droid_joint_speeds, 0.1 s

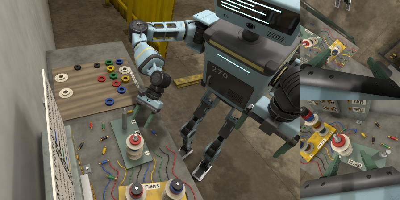R joints 112 40 -100 114 -132 65 74, 570 -138 979, 64 12 -76, 19 -98 0, 62. L joints 141 39 -87 78 -71 116 -136, 506 268 1260, 0 0 -100, 0 100 0, 110. Torso joints 451. Base. Camera 985 259 1755, -51 -44 -74, -72 69 9

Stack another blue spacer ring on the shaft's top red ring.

[-0.11, 0.45, 0.03, 0.61, -0.24, 0.57, 0.67, 0.44, 0.00, 0.00, 0.00, 0.00, 0.00, 0.00, 0.00, 0.00, 0.000, 0.000, 0.000, 0.00]
